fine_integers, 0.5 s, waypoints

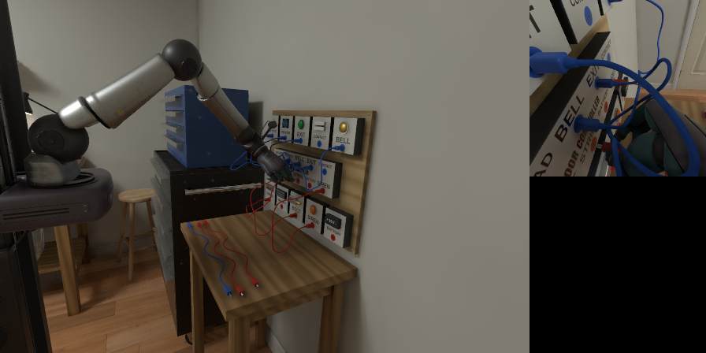R 730 12 232, 67 4 -74, -8 -99 -13, 1, tips 15 35 124, 16 57 126, 7 45 63, -10 43 56, -22 42 51. Base. Camera 200 -785 456, 46 86 -23, 89 -46 4
73032,1196,23198,-28399,1822,-10987,68,1506,3523,12418,1590,5670,12552,651,4512,6275,-977,4334,5594,-2161,4160,5067,0,0,0

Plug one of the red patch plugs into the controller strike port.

74017,913,22614,-28409,1818,-10963,0,1622,4895,11940,1810,4201,11971,645,4503,6318,-988,4354,5570,-2128,4159,5062,8,9,1
